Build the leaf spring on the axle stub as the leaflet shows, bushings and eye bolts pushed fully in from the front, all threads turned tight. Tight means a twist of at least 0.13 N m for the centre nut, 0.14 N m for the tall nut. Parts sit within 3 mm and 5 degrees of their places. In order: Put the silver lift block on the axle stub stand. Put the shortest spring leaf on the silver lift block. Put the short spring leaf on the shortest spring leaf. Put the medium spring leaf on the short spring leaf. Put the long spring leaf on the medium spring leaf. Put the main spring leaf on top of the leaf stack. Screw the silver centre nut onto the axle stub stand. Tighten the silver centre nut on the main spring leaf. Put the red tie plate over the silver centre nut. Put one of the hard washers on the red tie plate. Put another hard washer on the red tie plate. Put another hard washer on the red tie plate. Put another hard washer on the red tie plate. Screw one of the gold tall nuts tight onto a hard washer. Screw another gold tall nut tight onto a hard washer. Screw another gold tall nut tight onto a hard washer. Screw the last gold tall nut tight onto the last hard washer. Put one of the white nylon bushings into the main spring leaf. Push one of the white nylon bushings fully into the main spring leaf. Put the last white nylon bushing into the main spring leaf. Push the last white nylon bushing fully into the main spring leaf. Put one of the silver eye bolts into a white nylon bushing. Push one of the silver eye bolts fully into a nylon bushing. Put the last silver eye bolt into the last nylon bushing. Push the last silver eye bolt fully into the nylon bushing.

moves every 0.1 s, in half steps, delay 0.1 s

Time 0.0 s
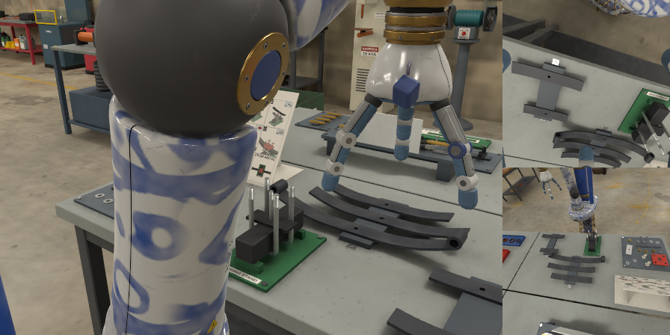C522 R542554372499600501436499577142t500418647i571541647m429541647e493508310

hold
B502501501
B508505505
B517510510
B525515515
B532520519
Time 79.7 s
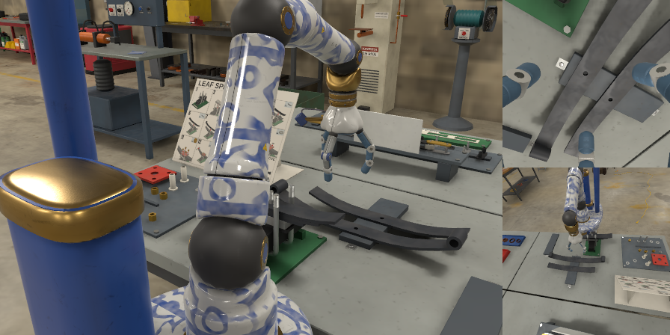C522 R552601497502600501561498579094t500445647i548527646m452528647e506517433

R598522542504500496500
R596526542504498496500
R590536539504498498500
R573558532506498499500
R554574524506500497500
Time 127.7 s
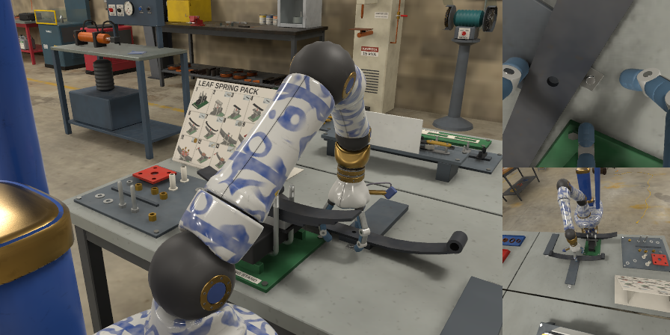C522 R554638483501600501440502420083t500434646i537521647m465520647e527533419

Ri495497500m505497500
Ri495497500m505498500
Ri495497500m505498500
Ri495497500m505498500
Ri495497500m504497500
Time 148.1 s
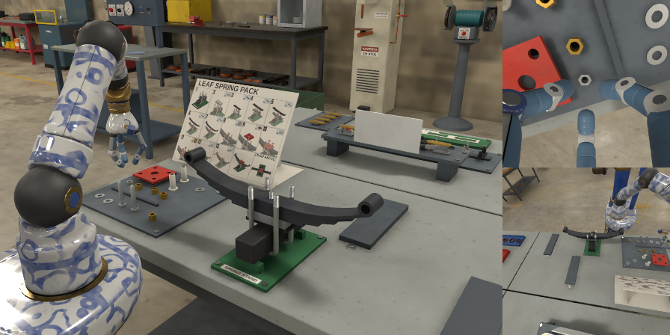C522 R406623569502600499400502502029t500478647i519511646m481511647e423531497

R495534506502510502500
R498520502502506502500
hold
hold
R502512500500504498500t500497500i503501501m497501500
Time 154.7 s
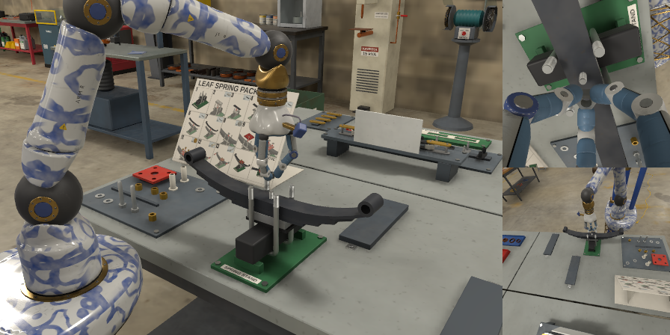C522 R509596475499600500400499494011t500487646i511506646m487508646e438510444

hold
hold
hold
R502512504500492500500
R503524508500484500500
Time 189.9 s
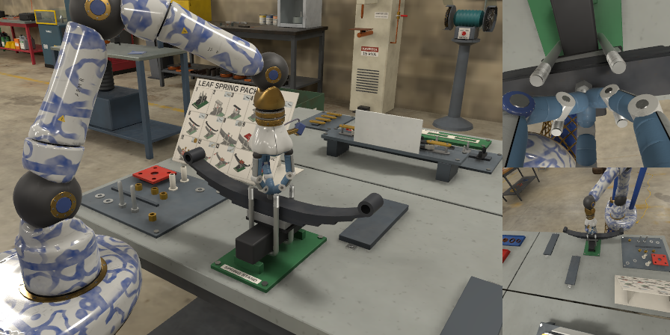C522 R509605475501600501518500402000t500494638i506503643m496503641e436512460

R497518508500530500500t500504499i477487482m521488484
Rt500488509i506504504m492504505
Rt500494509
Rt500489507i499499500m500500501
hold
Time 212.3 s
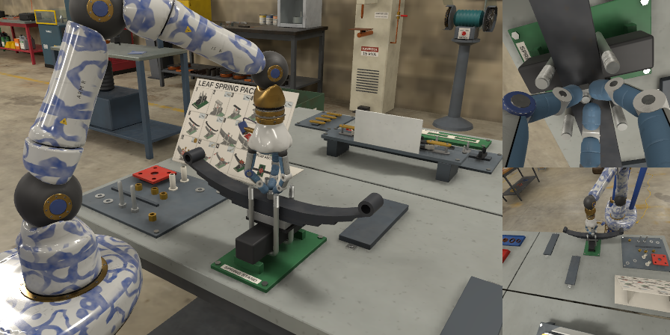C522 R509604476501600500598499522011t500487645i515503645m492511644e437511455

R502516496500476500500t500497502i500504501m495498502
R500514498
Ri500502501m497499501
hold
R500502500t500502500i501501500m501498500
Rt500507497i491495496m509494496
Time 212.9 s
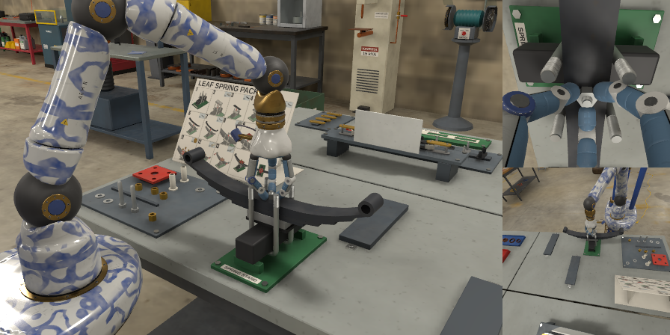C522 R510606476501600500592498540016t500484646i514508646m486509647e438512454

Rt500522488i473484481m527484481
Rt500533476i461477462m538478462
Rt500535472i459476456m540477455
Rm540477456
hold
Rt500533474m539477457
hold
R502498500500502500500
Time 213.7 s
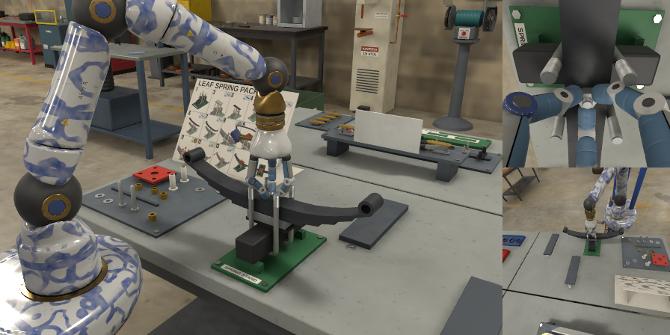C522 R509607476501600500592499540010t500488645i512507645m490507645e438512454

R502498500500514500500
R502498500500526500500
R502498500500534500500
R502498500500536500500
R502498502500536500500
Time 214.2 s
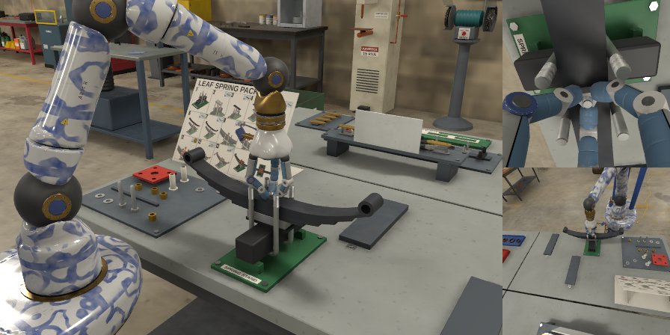C522 R510607476501600500598499521010t500488645i514505645m492508645e438512455

R502498502500534500500i457481457m536474459
R502498502500522498500
Rm533472460
Ri455484457
R502498504500500500500
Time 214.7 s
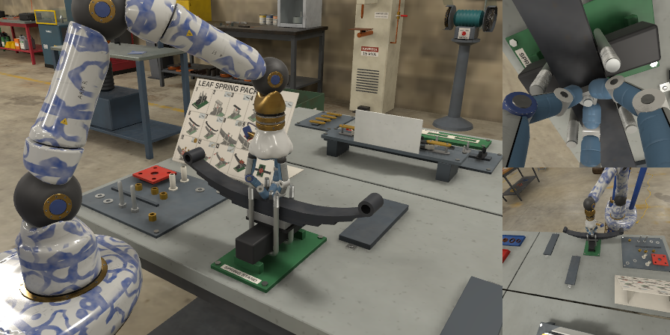C522 R509607475501600500600499502010t500488645i515502645m494510644e438512455

R502498504500502500500
R502498504500516500500t501533473i454485456m532471460
R502498504500530500500
R502498504500524500500t501533473i454486456m531470460
Rt501533473i453487456m530469460
Rt501533474m529468461
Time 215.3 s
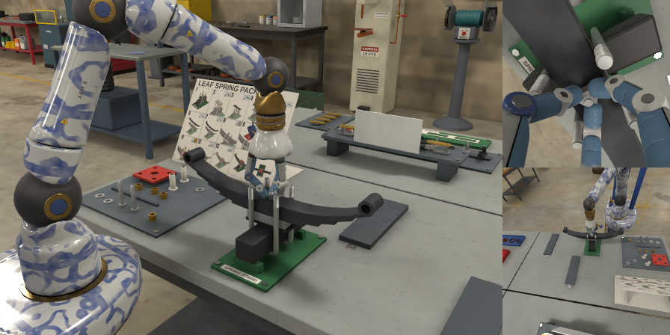C522 R509607475501600500599499489010t500488645i516502645m495510644e438512456

Rt501533474i452488456m529467461
R502498504500500498500t501527482i458487465m527473469
R502498504500488498500t500510495i484495493m510490493
R501496506500476500500t500499500i500500501m500501500
R501488506500480500500m500500499
R499482508t500501499i499500499m501500499
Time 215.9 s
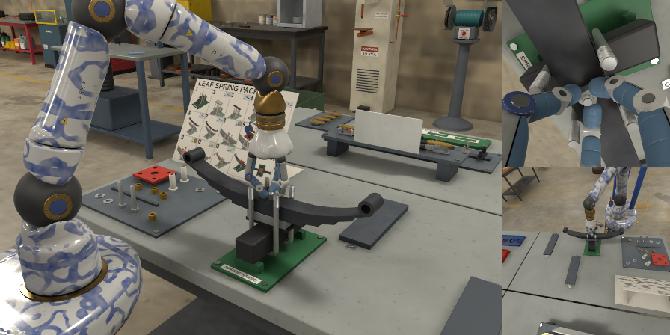C522 R510606476501600501600499500014t500485646i517502646m493512645e438512455

R497484506500498500500
Rm500499500
Rt500500501i499502501m497499501
Rt500498501i499504501m494498501
R500500498500494500500t500498501i499504501m494498502
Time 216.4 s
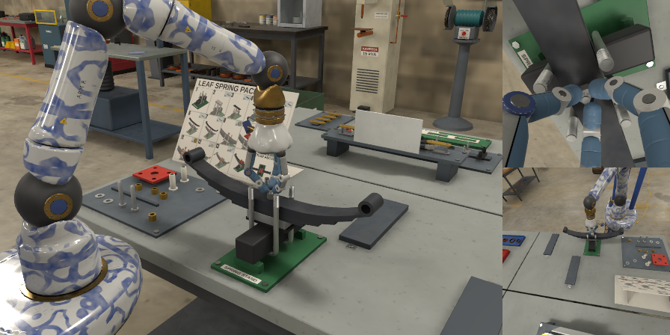C522 R509604477501600501600499502012t500487645i515503646m493511645e437511455

R500500498500456500500t500498501
R500500500498424500500i500502501m497499501
R502510498498440500500t500499501i500502501
R502518496500476500500m498500500
R502514496
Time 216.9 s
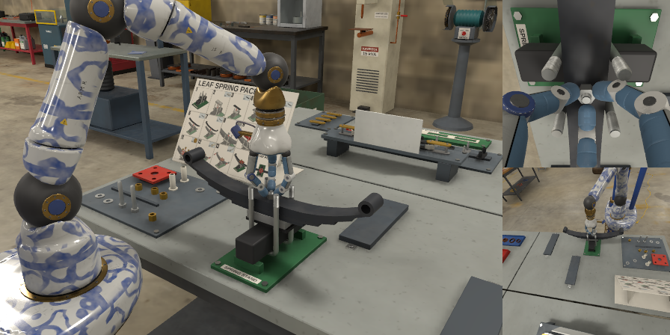C522 R510605476502600500592499539016t500484647i515507647m487508646e438511454

R500506498
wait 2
R500502500t500503500i499500500m501499501
Rt500504500m503498501
Rt500501500m504497500
Rt500508496i489494494m509494494
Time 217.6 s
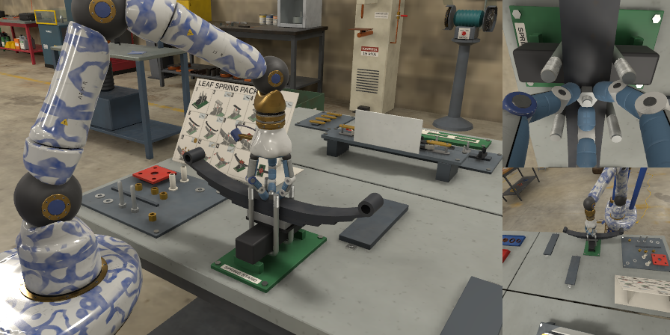C522 R509606476501600501592499540015t500485647i515508647m487508647e438512454

Rt500522487i472484480m525485480
Rt500532476i461478463m536479464
Rt500534474i460477459m538478461
Rt500534474i460476458m538478460
Rt500534473i459476456m539478458
hold
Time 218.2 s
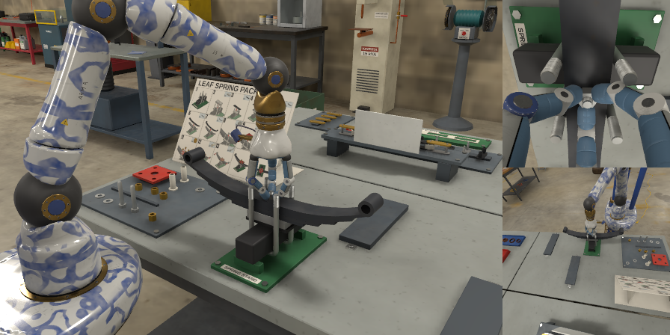C522 R509607476501600500592499540010t500488645i512507645m489506645e438512454

hold
R502500500500514500500
R502500500500528500500
R502498500500534500500
R502498500500536500500
R502498500500536500500
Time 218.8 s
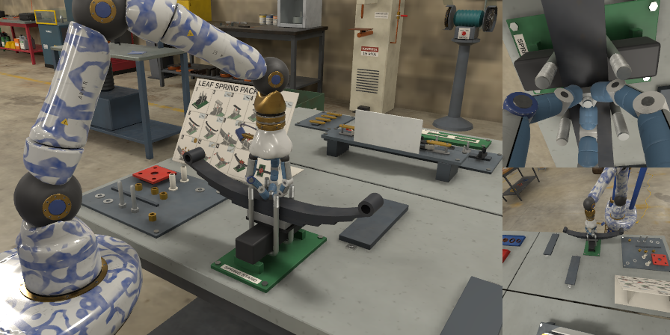C522 R509607476501600501598499522010t500488645i514505645m491508645e438512455

R502498502500534500500m536475460
R502498502500522500500
Ri455482456m533473461
hold
Ri454483455m531472461
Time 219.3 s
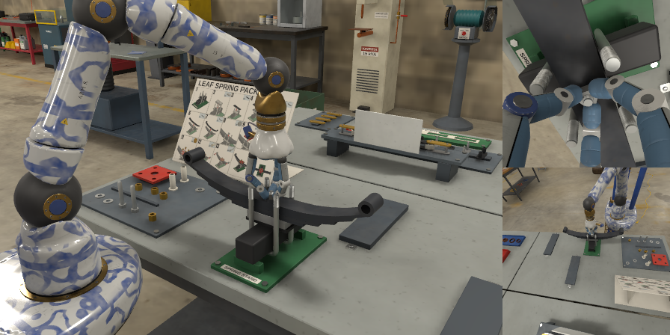C522 R510607475501600501600499503010t500488645i516502645m495510644e438512455

R502498504500504498500
R502498504500518498500t501535472i453484455m531471461
R502498504500528500500
R502498504500522500500t501535473i453485455m530470462
Rt501535473i452486455m529469462
Rt501535472m528468462
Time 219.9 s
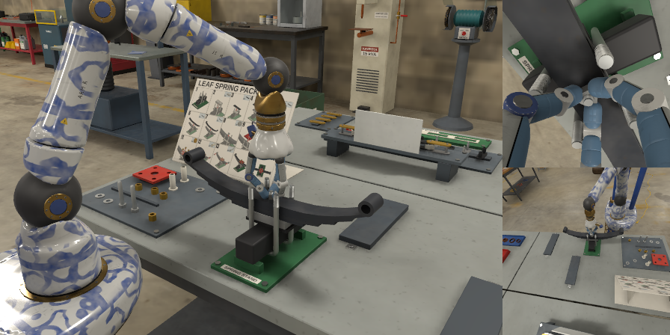C522 R509607475501600501599499489010t500488645i516501645m495510644e438512456

Rt502535472i451487454
R502498504500500500500t501528481i457486464m526473471
R502498504500488500500t500510494i484495492m510491493
R501498506500476500500t500499500i500500501m499500500
R499488506500480500500
R497480508
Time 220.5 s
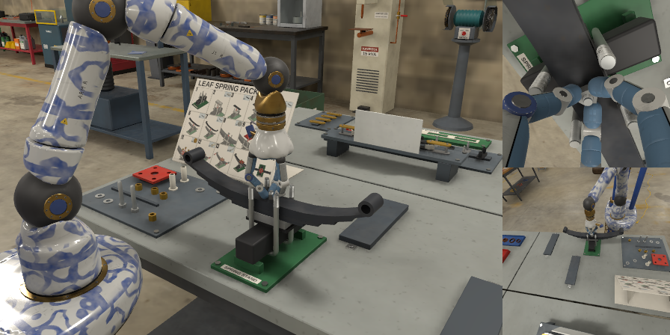C522 R510607475501600501600499498013t500486646i517502646m494511645e438512455

Ri500500499m502499499
R500494502i499500500m500500499
Rt500499501i499502500m497499501
Ri499503500m496499501
R500498500t500498501i499504500m495498502
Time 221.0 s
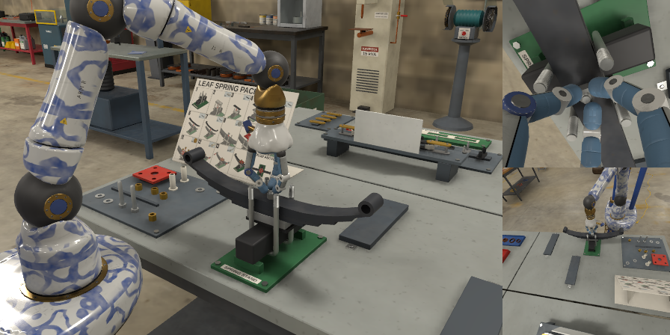C522 R509604476501600501600499501012t500486645i516502646m493511644e437511455

R500484500i499504500m495499501
R500470500t500498500m496499501
R500464498i499502500
R500466500
R500478500
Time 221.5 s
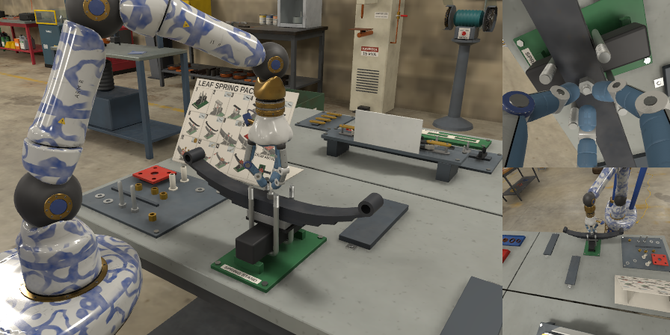C522 R509599476501600501600499501016t500484646i515507646m487509646e436511454

Ri500501500
hold
hold
R500504500500490500500m499500500
R500512500498478500500
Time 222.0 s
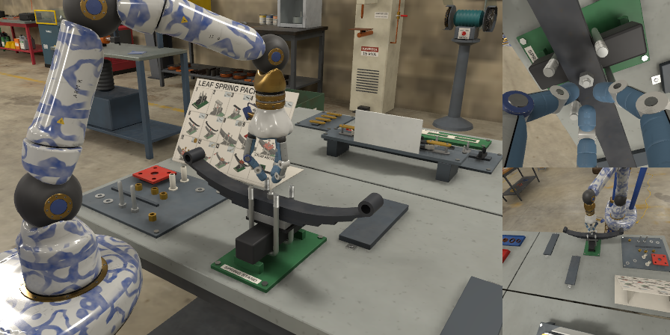C522 R509596476501600501600499502016t500484646i514508646m487509646e435510453

R500518498498470500500
R502520498500466500500
R502518498500466502500
R500518500500468502500
R500514500500474500500
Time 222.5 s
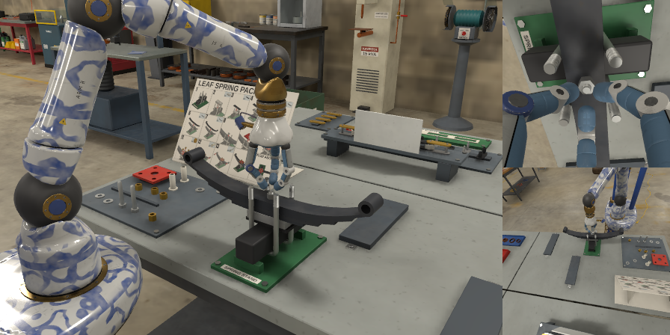C522 R510601476500600500596500530017t500484646i514508646m486509646e437511454

R500510500500484500500
R500512500500492500500e503502510
R500514500
R500516500
R500514498
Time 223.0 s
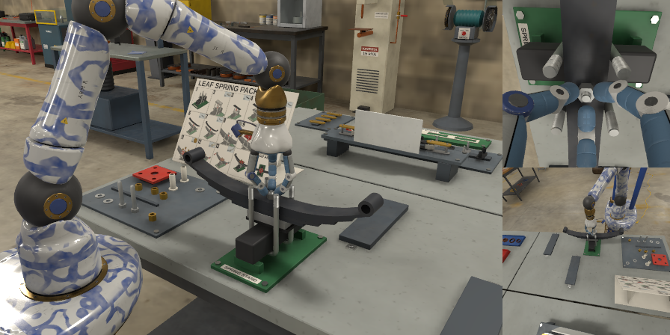C522 R510605476500600500592500540017t500484646i514508646m486509646e438511455

hold
R500502500
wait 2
Rt500504500i496498500m503498500
hold
Rt500502500i499499500
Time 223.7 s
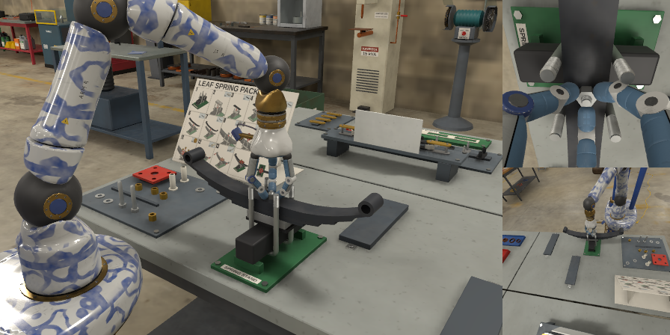C522 R510606476500600500592500539016t500484646i514508646m486508646e439512456

Rt500507497i491495495m508495496
Rt500521487i473484480m526485481
Rt500533476i461478462m537478463
Rt500528480i466480469m533481470
Rt500525483i469482473m530482474
Rt500526483i469481473
Rm531482473
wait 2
R500498500500514500500
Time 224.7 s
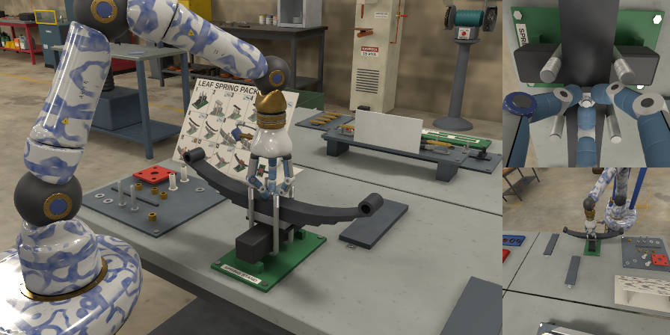C522 R510606476500600500592500539010t500487645i512507646m489507645e439512456

R500498500500526500500
R500498500500532500500
R500498500500532500500
R500498500500520500500i466483472m529480474
R500498502t500527481i463483469m529478472
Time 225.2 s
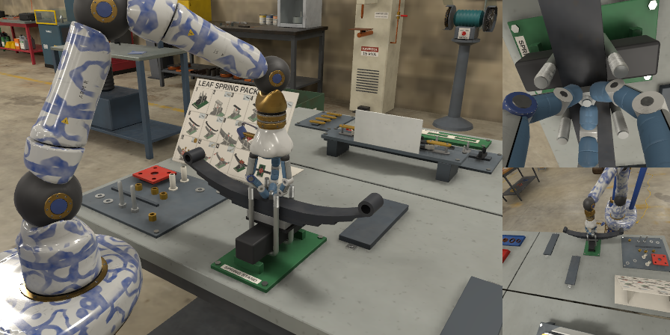C522 R510606476500600500598500520010t500487645i514505646m491509645e438512456

Rt500531478i460482463m532476467
Rt500533474i457481457m535474461
R500498502500504500500t500535472i456480454m536473458
R500498502500516500500i456480455
R500498502500528500500i456481455m535473459
R500498502500522500500
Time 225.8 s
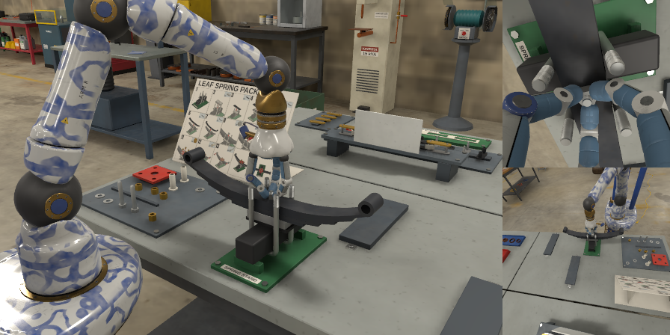C522 R510606476500600500599500512010t500487645i514504646m492509644e438512456

hold
Rt501534473i454484454m531471462
Rt500530476i458482457m534474459
R500506502500502500500
R500506502498514500500
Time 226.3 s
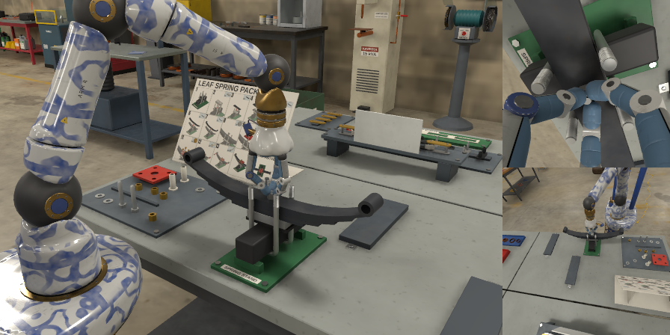C522 R510605476500600500600500503006t500491643i513501645m494510644e438512457

R500506502498524500500
R500506502500520500500
hold
hold
R502502502500492502500m533473459
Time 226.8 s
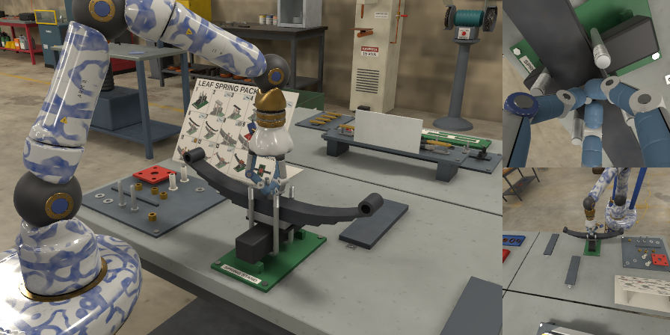C522 R509605476500600500600500490007t500491643i514499645m496511644e438512457

R502500502500484502500t500522485i464487470m527477472
R500500502500476500500t500506497i483497491m509488492
R500498502500468498500t500493503i500507501m492498502
R500500500500464500500t500491503i503509502m490499502
R500500500500462502500t500490504i504511503m490501503
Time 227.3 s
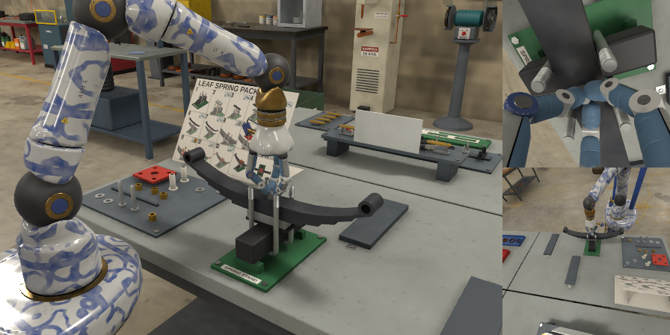C522 R510605476500600500600500510007t500489644i512501644m492509645e438512456

R500502500500462500500t500492503i505509503m491500503
R500500500500466500500t500498501i502504501m497500501
R498500500500480500500t500501500i500499500m500499500
Rt500503499m502500499
Rt500502499
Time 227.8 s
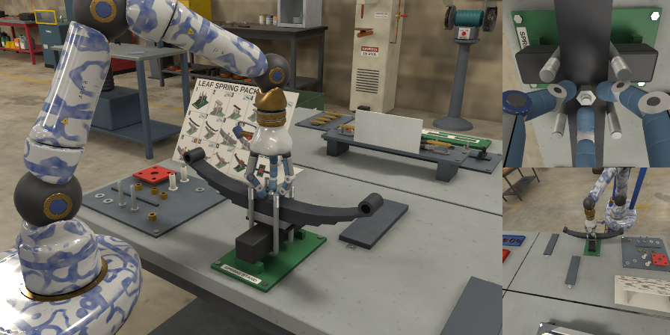C522 R509605476500600500594500535022t500481647i516510647m484509647e438512455

R500498498500500500500
hold
R500500500i499500500
R500504500t500501500
R500506500
R500506500
R500506500
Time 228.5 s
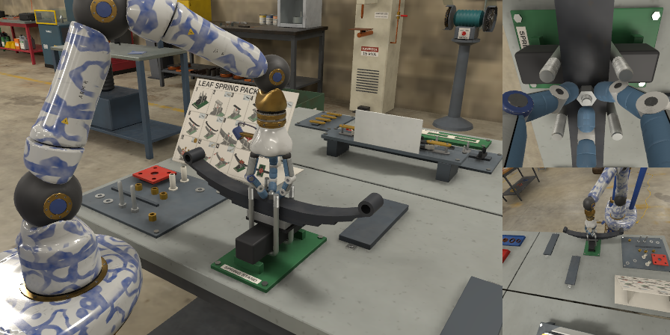C522 R510606476500600500593500535019t500483646i515509647m485509646e438512456

hold
hold
Rt500502500i498499500m502499500
Rt500505500i496498500m504498500
Rm504498500
Rt500501500i500499500m502499500
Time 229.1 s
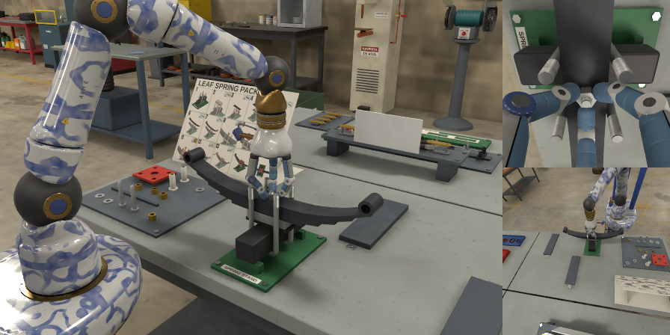C522 R509606476500600500593500535015t500485647i513508647m487508647e439512456

Rt500514492i482489488m518489488
Rt500527482i467481472m532481473
Rt500531477i463478464m536479465
Rt500532477i462478463m536478464
Rt500533474i461477459m538477460
Rt500534473i460476457m539477458
Ri459476456m539476457
R502498500500502500500
R502498500500512500500
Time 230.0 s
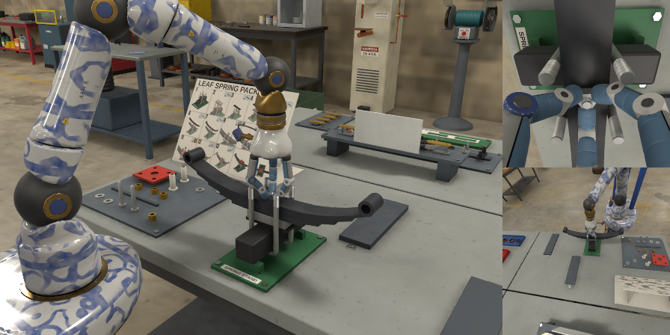C522 R509607476500600500593500535010t500488645i511507645m489507645e439512456

R502498500500522500500
R500498502500528500500
R500498502500528500500
R500498502500518500500
hold
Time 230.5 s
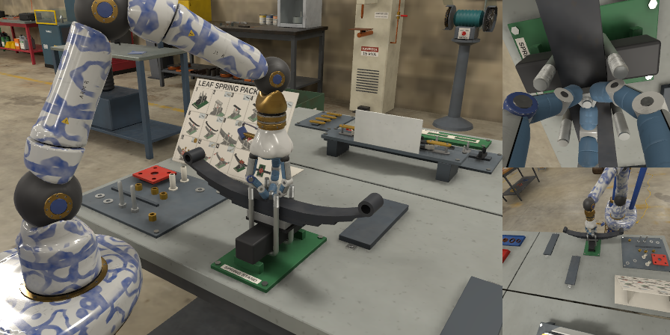C522 R509607476500600500598500518010t500488645i513505645m491509645e439512456

Rt500535472i457480456m536474458
hold
R502498502500502500500
R502498504500514500500i456481456m536473459
R502498504498524498500
R502498504498520498500
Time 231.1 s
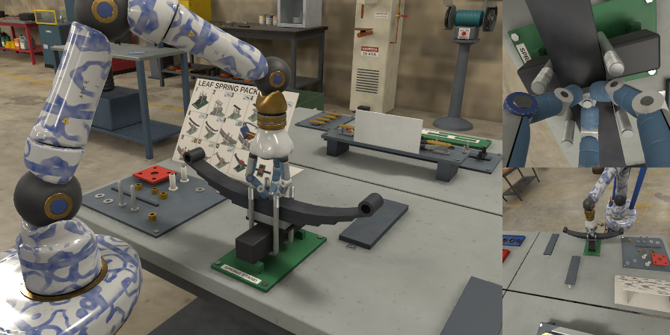C522 R509607476500600500600500509010t500488645i514504645m492509645e439512457

Rm534471459
hold
Rt501534473i455483456
R502498504500504500500t501535472m533470459
R502498504500512500500
R501498506500522500500t501535472i454484455
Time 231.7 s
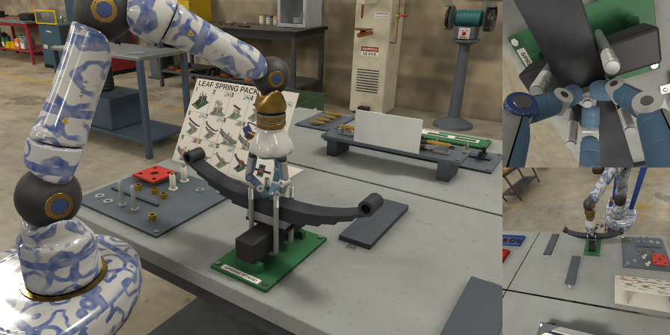C522 R509607476500600499600500503010t500488645i514504645m492510645e438512457

R501498506500518500500t501535472m533469459
Rt501535472i453485455m532468459
Rt502535472i453486455
Rt502535472
R501498506500500500500t501528481i459485465m529473468
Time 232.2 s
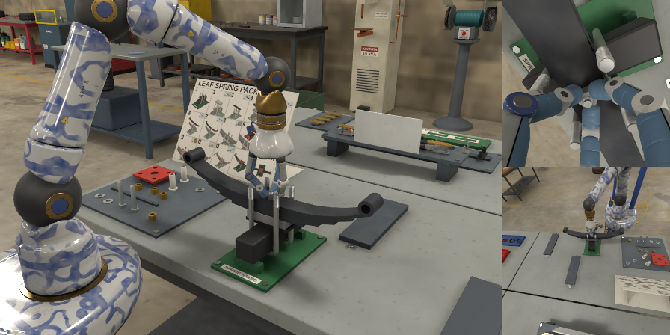C522 R509607476500600499600500494010t500488645i514503645m493510645e438512457

R502498504500490500500t500510495i484495493m511490493
R502498502500480500500t500499500i500500501m500500501
R502498502500474500500t500499500i501501500m499501500
R500496502500474500500t500499499i501501499m499501499
R500494502500478500500t500499499i501501499m499501499
